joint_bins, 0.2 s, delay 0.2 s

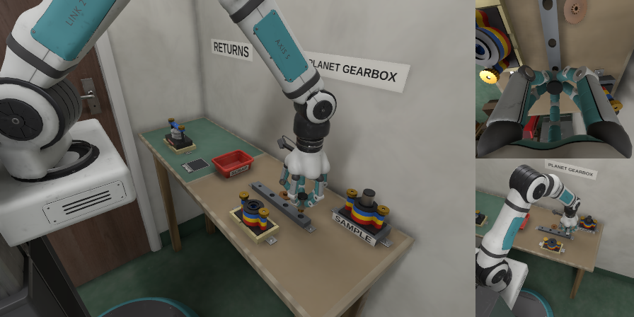R joints 24 37 106 0 37 36, 538 -208 83, 0 0 -100, 50 -87 0, 22, tips 0 -20 146, 18 -6 145, 12 15 146, -11 16 146, -18 -6 146. Torso joints 706. Base. Camera 106 -549 511, 49 72 -50, 82 -57 -2

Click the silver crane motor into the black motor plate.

126 109 151 128 123 130 13 128 128 128 128 128 128 128 128 128 128 128 128 128 128 128 128 128 128 128
